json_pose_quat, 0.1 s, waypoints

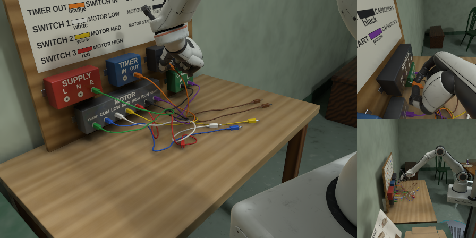R 828 -29 154, 62 14 -77, 21 -98 -1, 0, tips 26 52 154, 27 79 157, 9 64 88, -15 62 79, -32 60 72. Base. Camera -73 384 497, 79 -38 -48, -45 -89 -4
{"arm": {"position": [0.828, -0.029, 0.154], "rotation": [0.039, -0.935, -0.100, -0.338], "gripper": 0.000, "thumb": [0.026, 0.052, 0.154], "index": [0.027, 0.079, 0.157], "middle": [0.009, 0.064, 0.088], "ring": [-0.015, 0.062, 0.079], "little": [-0.032, 0.060, 0.072]}, "base": [0.000, 0.000, 0.000]}

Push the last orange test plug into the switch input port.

{"arm": {"position": [0.827, -0.029, 0.154], "thumb": [0.028, 0.061, 0.151], "index": [0.028, 0.069, 0.151], "middle": [0.009, 0.065, 0.087], "ring": [-0.015, 0.062, 0.077], "little": [-0.031, 0.060, 0.072]}}
